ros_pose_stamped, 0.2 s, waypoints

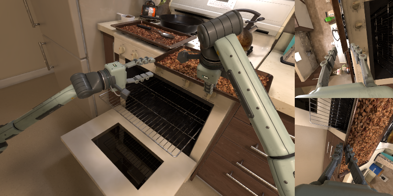R 477 -564 946, 42 -39 -82, 61 -55 57, 8. L 595 -368 941, 54 -84 0, 0 0 -100, 48. Camera 78 -314 1220, 77 -9 -63, -5 -100 9
right_pose: {position: {x: 0.4775, y: -0.5639, z: 0.9457}, orientation: {x: 0.871, y: 0.388, z: 0.119, w: 0.276}}
right_gripper: {position: 0.0080}
left_pose: {position: {x: 0.5952, y: -0.3679, z: 0.9408}, orientation: {x: -0.200, y: 0.679, z: -0.678, w: 0.200}}
left_gripper: {position: 0.0482}

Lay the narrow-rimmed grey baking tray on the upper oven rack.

right_pose: {position: {x: 0.4772, y: -0.5631, z: 0.9482}, orientation: {x: 0.869, y: 0.388, z: 0.123, w: 0.281}}
right_gripper: {position: 0.0000}
left_pose: {position: {x: 0.6093, y: -0.3962, z: 0.9394}, orientation: {x: -0.200, y: 0.679, z: -0.678, w: 0.200}}
left_gripper: {position: 0.0488}
